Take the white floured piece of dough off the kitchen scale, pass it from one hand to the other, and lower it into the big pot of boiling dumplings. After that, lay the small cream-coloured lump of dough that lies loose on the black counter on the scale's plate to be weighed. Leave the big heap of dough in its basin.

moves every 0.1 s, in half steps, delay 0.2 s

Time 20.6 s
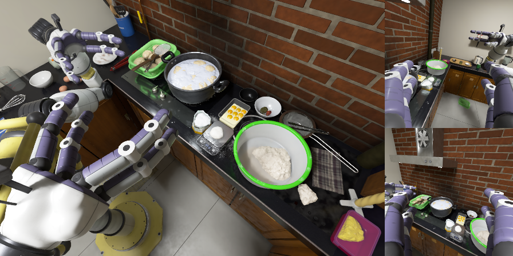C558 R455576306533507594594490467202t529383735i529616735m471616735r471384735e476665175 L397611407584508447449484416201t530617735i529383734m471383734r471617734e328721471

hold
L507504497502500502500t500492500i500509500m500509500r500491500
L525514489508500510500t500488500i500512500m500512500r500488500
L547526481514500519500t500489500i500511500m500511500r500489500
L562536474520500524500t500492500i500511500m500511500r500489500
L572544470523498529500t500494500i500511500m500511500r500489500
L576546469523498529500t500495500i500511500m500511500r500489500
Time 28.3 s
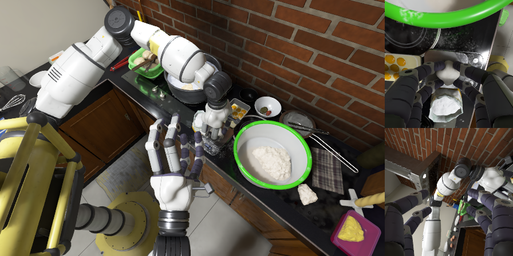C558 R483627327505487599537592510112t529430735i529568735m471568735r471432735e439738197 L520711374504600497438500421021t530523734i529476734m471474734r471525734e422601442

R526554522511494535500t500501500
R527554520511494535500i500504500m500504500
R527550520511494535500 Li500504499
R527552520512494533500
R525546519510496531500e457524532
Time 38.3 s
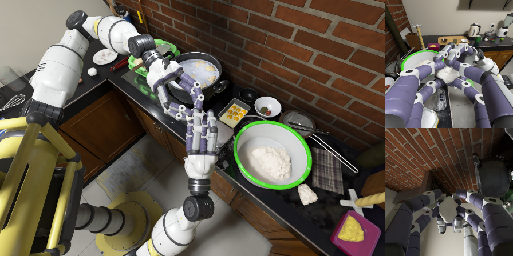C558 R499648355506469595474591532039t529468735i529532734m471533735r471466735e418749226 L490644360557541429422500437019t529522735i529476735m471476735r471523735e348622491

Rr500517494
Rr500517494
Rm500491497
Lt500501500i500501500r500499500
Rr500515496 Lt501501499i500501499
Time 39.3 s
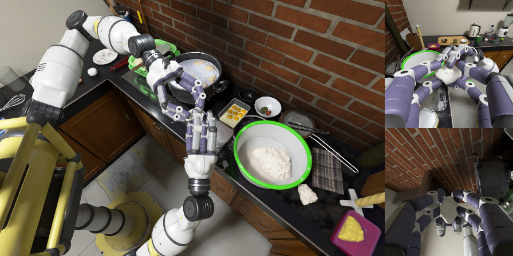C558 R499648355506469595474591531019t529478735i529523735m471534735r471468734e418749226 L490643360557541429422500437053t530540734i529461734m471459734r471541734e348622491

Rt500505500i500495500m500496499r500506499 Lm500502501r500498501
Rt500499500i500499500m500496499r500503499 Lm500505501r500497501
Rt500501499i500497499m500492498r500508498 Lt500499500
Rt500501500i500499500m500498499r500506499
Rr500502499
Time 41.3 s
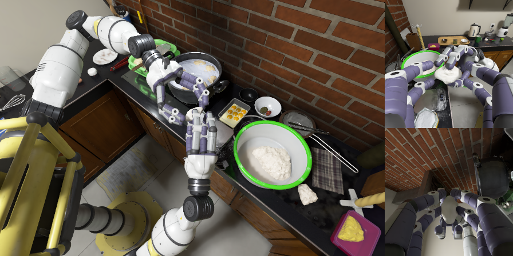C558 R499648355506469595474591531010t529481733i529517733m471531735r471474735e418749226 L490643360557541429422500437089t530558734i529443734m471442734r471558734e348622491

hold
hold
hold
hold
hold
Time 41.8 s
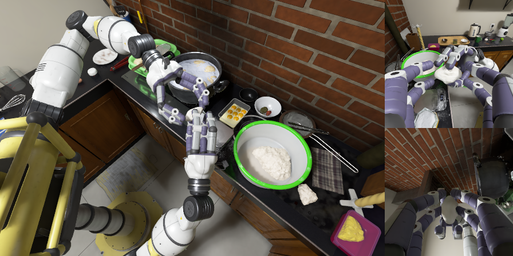C558 R499648355506469595474591531010t529481733i529517733m471531735r471474735e418749226 L490643360557541429422500437089t530558734i529443734m471442734r471558734e348622491

hold
hold
hold
hold
hold
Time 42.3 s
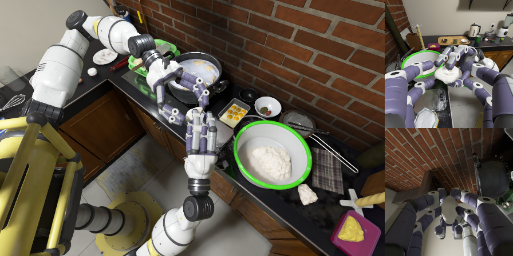C558 R499648355506469595474591531010t529481733i529517733m471531735r471474735e418749226 L490643360557541429422500437089t530558734i529443734m471442734r471558734e348622491

hold
hold
hold
hold
hold
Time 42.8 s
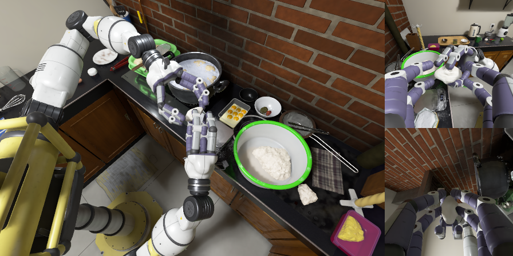C558 R499648355506469595474591531010t529481733i529517733m471531735r471474735e418749226 L490643360557541429422500437089t530558734i529443734m471442734r471558734e348622491

hold
hold
hold
hold
hold
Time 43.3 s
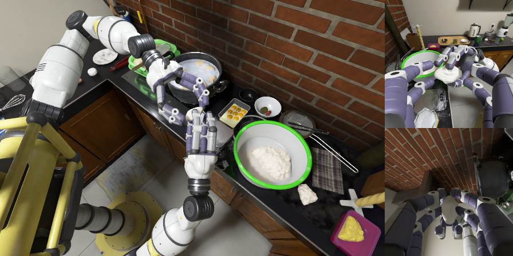C558 R499648355506469595474591531010t529481733i529517733m471531735r471474735e418749226 L490643360557541429422500437089t530558734i529443734m471442734r471558734e348622491

hold
hold
hold
hold
hold
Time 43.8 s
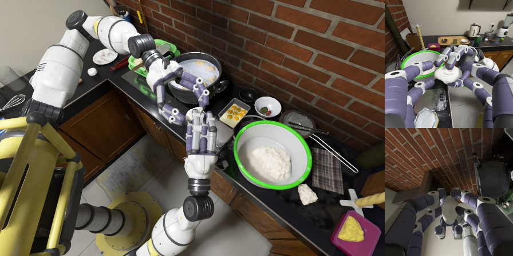C558 R499648355506469595474591531010t529481733i529517733m471530734r471474735e418749226 L490643360557541429422500437089t530558734i529443734m471442734r471558734e348622491

hold
hold
L498498502
L497498504
L497498504
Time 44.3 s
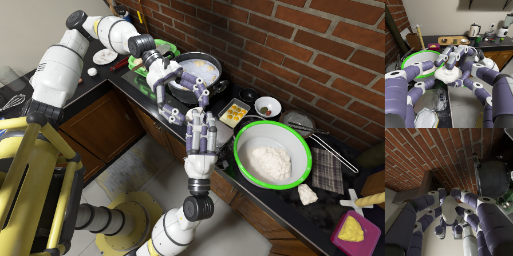C558 R499648355506469595474591531010t529481733i529517733m471530734r471474734e418749226 L490643360557541429422500437089t530558734i529443734m471442734r471558734e348622491

L497496505
L489492514
L478484526
Re508500489 L478484526
Re524496464 L487492514
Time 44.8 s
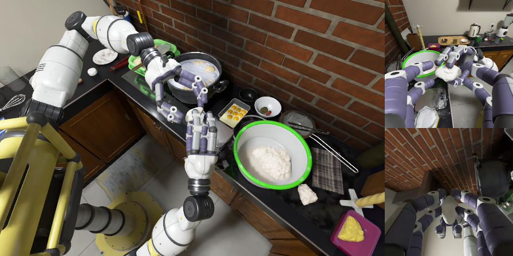C558 R499648355506469595474591531010t529481733i529517733m471530734r471474734e418749226 L488642363558541429422500437089t530558734i529443734m471442734r471558734e346623491

Re534492444
Re538488436
Re539486437
Re539484441
Re538480443
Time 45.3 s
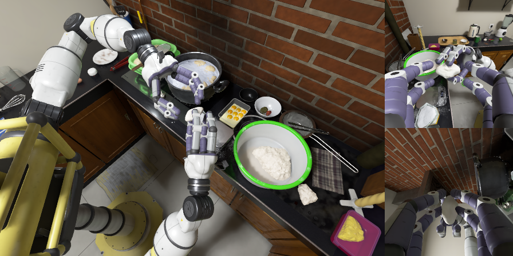C558 R499648355506469595474591531010t529481733i529517733m471530734r471474734e424748215 L486640365557540429422500437089t530558734i529443734m471442734r471558734e342625492

Re538476443
Re537474446
Re537472448
Re537470448
Re537468450
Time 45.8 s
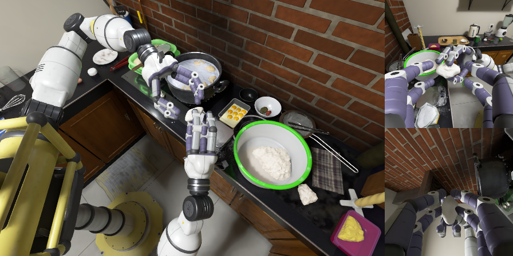C558 R499648355506469595474591532010t529481733i529517733m471530734r471474734e434742200 L486640365557541429422500437089t530558734i529443734m471442734r471558734e342625492

Re534466454
Re531464459
Re531464459
Re530464463
Re530464465
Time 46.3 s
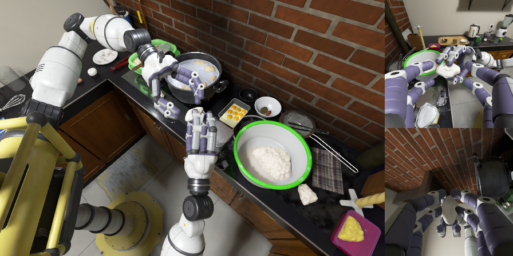C558 R499648355506469595474591532010t529481733i529517733m471530734r471475734e443734187 L486640365557541429422500437089t530558734i529443734m471442734r471558734e342625492

Re527464469
Re524466472
Re521468476
R500500502498498498500e520470482 L494498507
R498498512496500491500e519474496 L474484527
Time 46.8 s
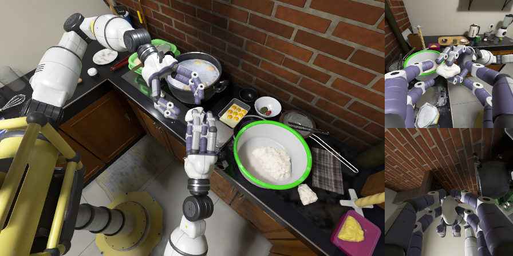C558 R499648355506469595474591532010t529481733i529517733m471530734r471475734e450725178 L486640366557541429422500437089t530558734i529443734m471442734r471558734e342625492

R495496525493500482500e518476512 L449472551502498500500
R490494539491500474500 L430468563504496503500
R493492545488502469500 L420468563503496505500
R494496550488502467500 L415474556503496505500
R492494551487502465500 L410476553505494505500
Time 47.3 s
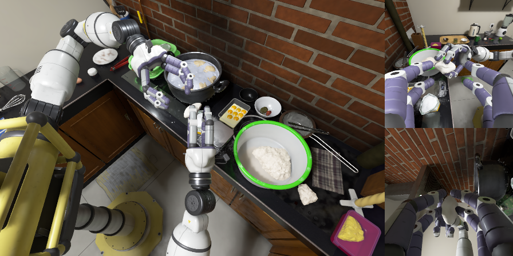C558 R497647361501473596489596527010t529481733i529517733m471530734r471475734e455718179 L474634377559542431424500435089t530558734i529443734m471442734r471558734e331633494

R491494553486502467500 L404480548507492507500
R494492550486502467500 L405480544507492507500
R492494551487502465500 L401482543506492509500e453552492
R491494553487504465500 L401484543506492509500
R492494551486504467500 L402486541506494509500
